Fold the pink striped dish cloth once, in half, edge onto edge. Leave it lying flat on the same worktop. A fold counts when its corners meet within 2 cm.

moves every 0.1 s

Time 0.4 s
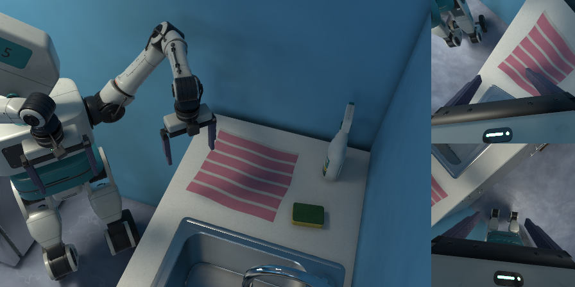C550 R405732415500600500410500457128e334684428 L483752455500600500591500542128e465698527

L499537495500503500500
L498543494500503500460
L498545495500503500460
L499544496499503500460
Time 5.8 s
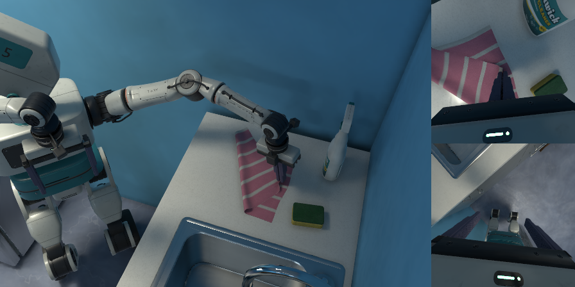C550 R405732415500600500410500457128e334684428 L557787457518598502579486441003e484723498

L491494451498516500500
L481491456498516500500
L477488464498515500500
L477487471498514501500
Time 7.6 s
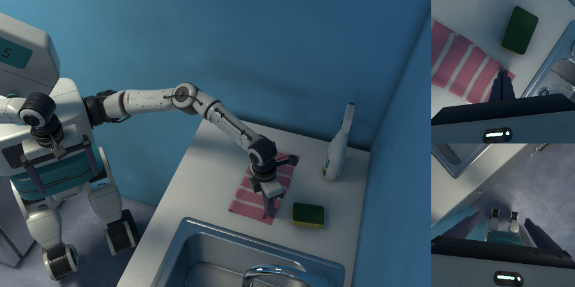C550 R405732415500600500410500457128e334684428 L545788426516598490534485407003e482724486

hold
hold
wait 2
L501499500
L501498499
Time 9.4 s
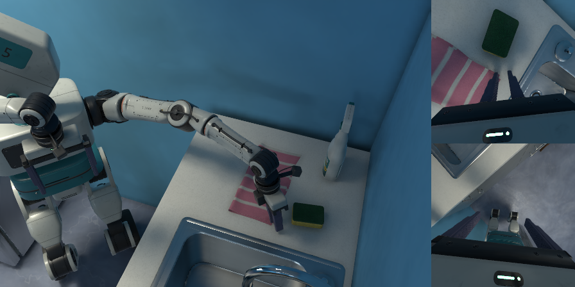C550 R405732415500600500410500457128e334684428 L549789414521597487533480408026e479729474

hold
hold
L500497500
L500491500500500500514
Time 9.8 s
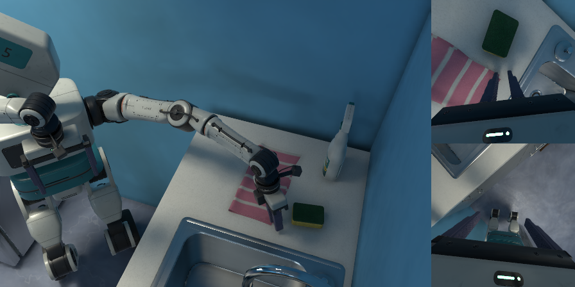C550 R405732415500600500410500457128e334684428 L549788414521597487533480408027e479729474

L497482502
L493474505501500501540
L487467510501500502540
L481465512502500503540
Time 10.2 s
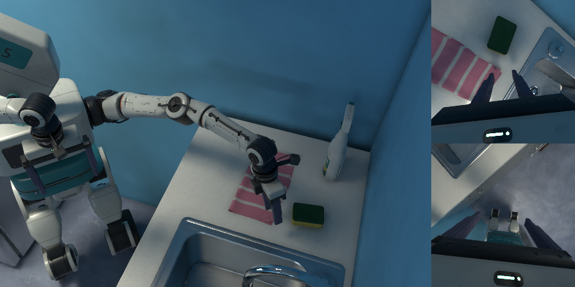C550 R405732415500600500410500457128e334684428 L545776417519597488533482408062e478724476

L476467517503500504540e495473517
L473471518503500505540
L474478517503499506540
L478485515503500505539
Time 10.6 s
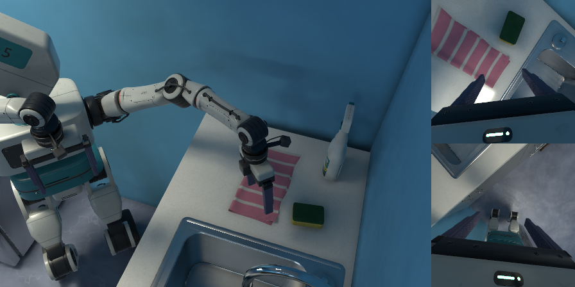C550 R405732415500600500410500457128e334684428 L534764425513599492535488407118e476713484

L485490510502500504500
L491494506
L496498503501500501500
L499500501
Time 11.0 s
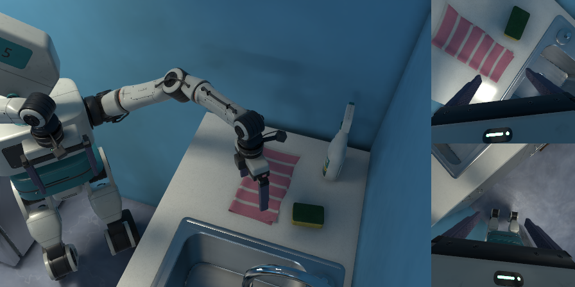C550 R405732415500600500410500457128e334684428 L530762427510599494535491407128e476711487

hold
hold
hold
hold
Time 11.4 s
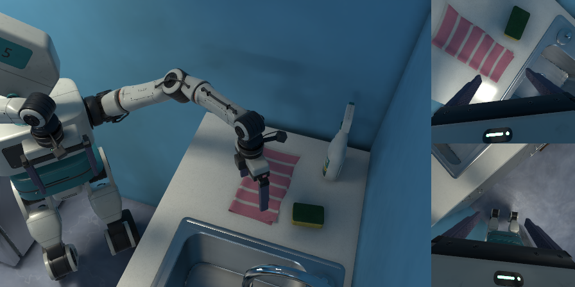C550 R405732415500600500410500457128e334684428 L530762427510599494535491407128e476711487

hold
hold
hold
hold
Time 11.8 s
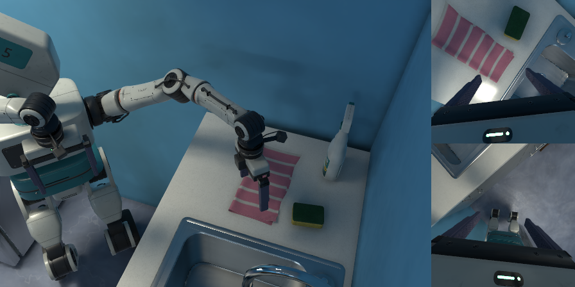C550 R405732415500600500410500457128e334684428 L530762427510599494535491407128e476711487

done
